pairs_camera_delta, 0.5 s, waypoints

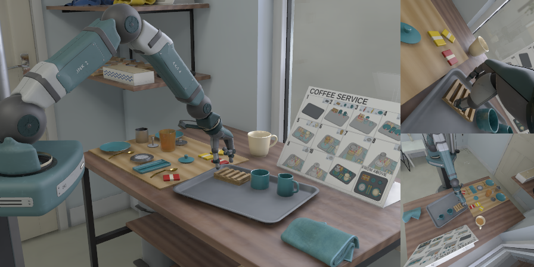R 80 92 1509, 11 97 21, 63 -24 74, 37, tips 15 10 125, 15 82 126, 7 43 74. Base. Camera 586, -2 -96 -29

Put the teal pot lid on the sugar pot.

position x=-81 y=-28 z=+80 rotation rx=+2.8 ry=-4.8 rz=+1.7 grip=-24 thumb thumb_x=+0 thumb_y=+18 thumb_z=+0 index index_x=+0 index_y=-16 index_z=+0 middle middle_x=+0 middle_y=+0 middle_z=+1 | base forward=+0 left=+0 turn_left=+0.0
